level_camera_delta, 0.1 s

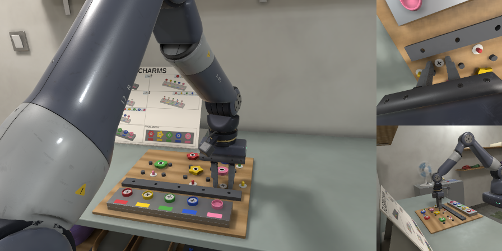R 73 396 599, 0 100 1, -96 0 27, 29. Base. Camera 417, -2 36 93, 100 5 0

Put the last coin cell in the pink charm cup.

R500501499500500500497 B500500500
